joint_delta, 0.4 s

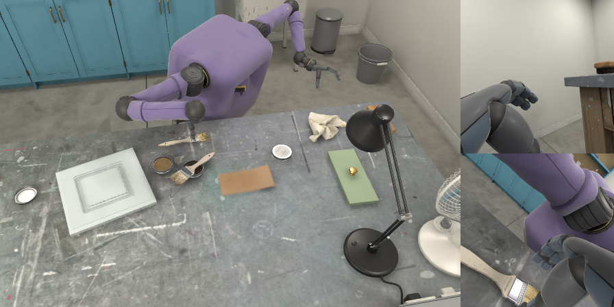R joints 88 106 -59 128 141 -111 -100, 238 -414 969, 0 0 -100, -70 71 0, 65, tips 17 0 106, 26 80 107, 7 80 107. L joints 16 95 -44 134 140 48 -20, 492 367 841, 66 -39 -64, -74 -47 -48, 83, tips 17 15 102, 26 -96 105, 7 -96 105. Torso joints 205. Camera 1020 -1233 2010, -40 56 -73, 81 58 -1

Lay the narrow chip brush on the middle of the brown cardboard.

R499487502523498490480501t500499500i500500500m500501500 Lt500500500i500500500m500500500
